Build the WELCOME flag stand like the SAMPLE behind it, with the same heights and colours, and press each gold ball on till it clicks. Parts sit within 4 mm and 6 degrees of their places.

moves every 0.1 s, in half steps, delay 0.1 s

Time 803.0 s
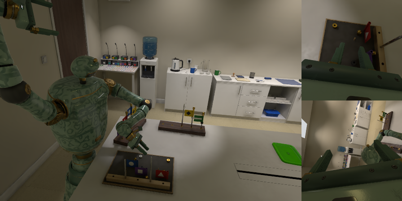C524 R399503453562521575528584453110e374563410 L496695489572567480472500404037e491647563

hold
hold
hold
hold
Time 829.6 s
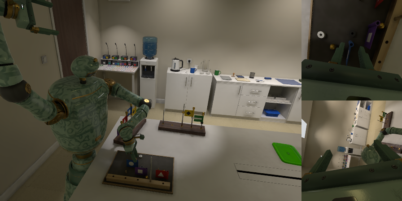C524 R399503454563521575528583453110e374563410 L478705484530595496485500401037e491641552

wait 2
L506522502
L512542502
L512548502
L508540499
L503524500
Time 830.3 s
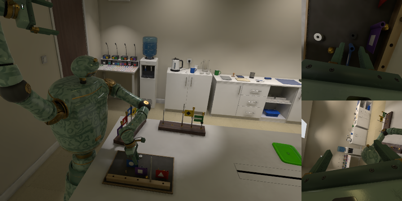C524 R399503454563521575528583453110e374563410 L480712484530595496485500401037e489645553

hold
hold
L502498501500500500463
hold
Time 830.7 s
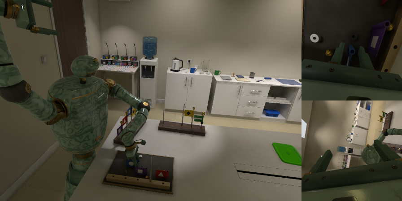C524 R399503454563521575528583453110e374563410 L481715484530595496485500401037e488647553

hold
hold
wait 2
L500488500
L498474499
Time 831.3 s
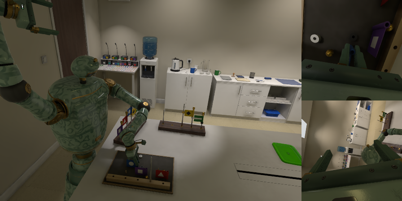C524 R399503454563521575528583453110e374563410 L481715484530595496485500401013e489647553

L497454500
L503442505
L523438522
L547442544500502500500
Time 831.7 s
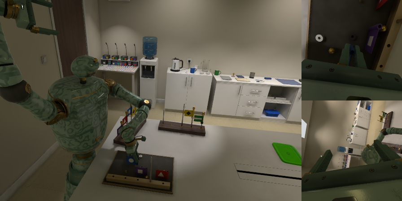C524 R399503454563521575528583453110e374563410 L481707485530595496485500401013e491642553

L571454556
L587466558
L594476556
L596478556
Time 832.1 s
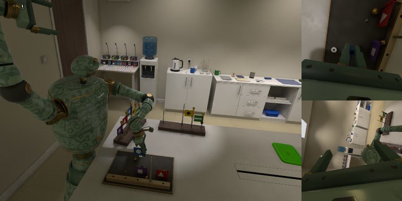C524 R399503454563521575528583453110e374563410 L495697495530595495484500401013e496635567

L596480556500502500500
L595480558
L594480559
L591478562
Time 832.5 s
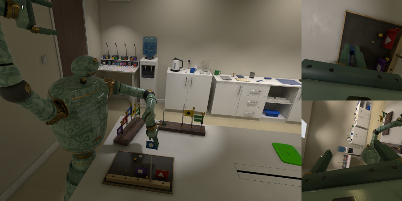C524 R399503454563521575528583453110e374563410 L515693506530595495483500401013e497632581

L587474567501502498500
L582470573
L577468576
L572466580
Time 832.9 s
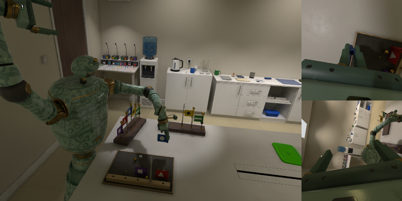C524 R399503454563521575528583453110e374563410 L534688520530595495482500402013e496630592

L565462585
L558460587498502499500
L551456589
L546454592
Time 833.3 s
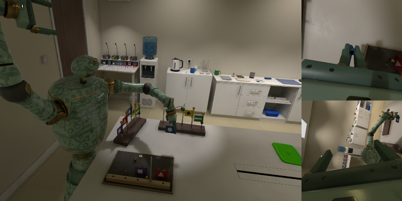C524 R399503454563521575528583453110e374563410 L549680537530595494482500402013e494627602

L541454596
L535452599
L528450598503502500500
L524448597
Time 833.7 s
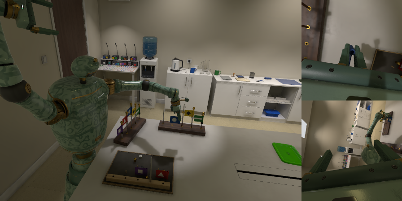C524 R399503454563521575528583453110e374563410 L558671557530595494481500402013e490623612

L521450597
L521450600500500500500
L521452600
L521454600500502500500
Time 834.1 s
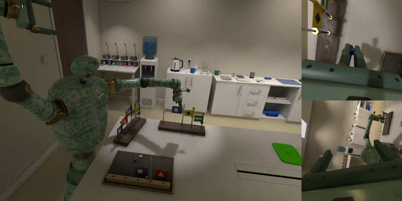C524 R399503454563521575528583453110e374563410 L563660578530595494480500402013e486619619

L521456600
L520462599
L515480582
L511496559
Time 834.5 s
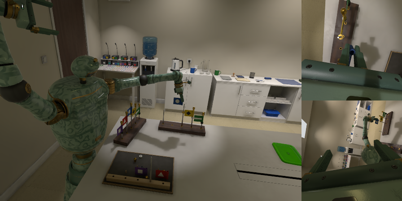C524 R399503454563521575528583453110e374563410 L568651599530595493479500402013e484616622

L506504531
L502502510
hold
hold
